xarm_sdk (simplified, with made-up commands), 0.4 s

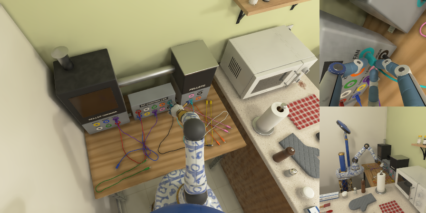R 634 -105 131, 77 5 -64, -64 4 -77, 16, tips 0 -19 147, 11 9 148, -12 9 148. Base. Camera 9 180 1335, 47 -15 -87, -32 -95 -1
arm.set_servo_cartesian([633.6, -105.5, 130.7, -129.8, 3.7, -89.3])
arm.set_gripper_position(99)
arm.move_thumb(0.0, -19.3, 147.0)
arm.move_index(11.3, 8.7, 148.1)
arm.move_middle(-11.9, 9.5, 147.8)
base.move(0.0, 0.0, 0.0)

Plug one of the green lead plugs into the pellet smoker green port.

arm.set_servo_cartesian([593.5, -83.9, 157.1, -134.3, 3.5, -95.5])
arm.set_gripper_position(147)
arm.move_thumb(0.0, -20.5, 147.0)
arm.move_index(17.9, 11.2, 146.8)
arm.move_middle(-17.5, 10.7, 146.7)
base.move(-0.2, 0.0, 0.0)
